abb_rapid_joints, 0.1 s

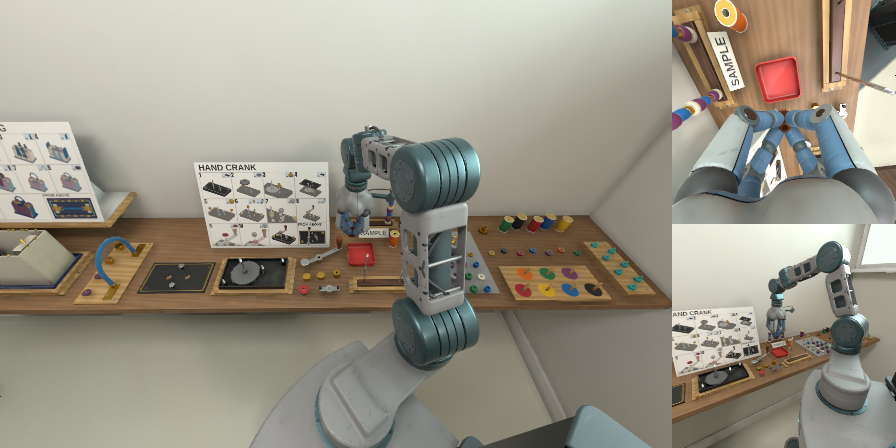R joints 97 -72 17 102 -1 61 -107, 385 -324 149, 1 1 -100, 13 99 1, 10, tips 0 -14 158, 15 0 157, 0 15 158, -14 0 156. Torso joints 567. Base. Head -43 45. Camera -1 107 742, 52 -48 -71, -68 -73 0
MoveAbsJ [97.2,-72.1,17.4,101.7,-0.8,60.7,-107.0], vmax, fine, tool0;
g_MoveTo 9.7;
Set_thumb [0.0,-13.5,157.5];
Set_index [15.3,0.0,156.8];
Set_middle [0.0,15.2,157.6];
Set_ring [-13.8,0.0,156.2];
Set_torso [567.4];
Set_base [0.0,0.0,0.0];
Set_head [-43.1,45.0];

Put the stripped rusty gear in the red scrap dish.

MoveAbsJ [98.6,-70.0,18.2,100.4,0.1,61.5,-118.8], vmax, fine, tool0;
g_MoveTo 0.0;
Set_thumb [0.0,2.1,148.8];
Set_index [-6.6,0.0,143.8];
Set_middle [0.0,-8.3,144.1];
Set_ring [5.2,0.0,144.9];
